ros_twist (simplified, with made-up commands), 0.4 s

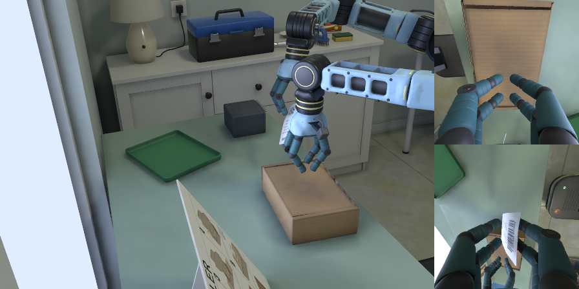R 527 -172 170, 22 17 -96, -98 6 -21, 20, tips 19 -16 131, 19 20 132, -19 16 131, -19 -16 131. L 567 26 120, 4 0 -100, 100 -6 4, 10, tips 19 13 131, 19 -13 131, -19 -13 131, -19 13 131. Base. Camera 968 875 661, -20 -87 -46, -97 25 -6

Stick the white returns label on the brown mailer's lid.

right_twist: {linear: {x: 0.001, y: 0.002, z: 0.001}, angular: {x: 0.00, y: 0.00, z: 0.00}}
right_gripper: {position: 0.019}
right_thumb: {thumb_x: 0.000, thumb_y: 0.000, thumb_z: 0.000}
right_index: {index_x: 0.000, index_y: -0.002, index_z: -0.003}
right_middle: {middle_x: 0.000, middle_y: 0.000, middle_z: 0.000}
right_ring: {ring_x: 0.000, ring_y: 0.000, ring_z: 0.000}
left_twist: {linear: {x: 0.000, y: 0.000, z: 0.000}, angular: {x: 0.00, y: 0.00, z: 0.00}}
left_gripper: {position: 0.010}
left_thumb: {thumb_x: 0.000, thumb_y: 0.000, thumb_z: 0.000}
left_index: {index_x: 0.000, index_y: 0.000, index_z: 0.000}
left_middle: {middle_x: 0.000, middle_y: 0.000, middle_z: 0.000}
left_ring: {ring_x: 0.000, ring_y: 0.000, ring_z: 0.000}
cmd_vel: {linear: {x: 0.000, y: 0.000}, angular: {z: 0.000}}
